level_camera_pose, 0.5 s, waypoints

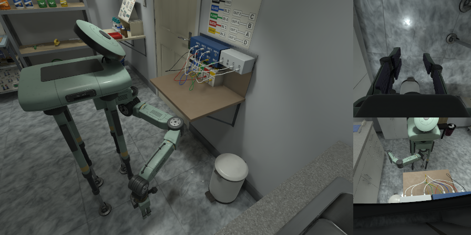R -148 972 423, 0 100 1, -59 -1 81, 48. Base. Camera 1495, 2 63 78, 100 -2 0
R463743356500600501441499581048 B500500500

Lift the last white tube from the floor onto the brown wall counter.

R463774356
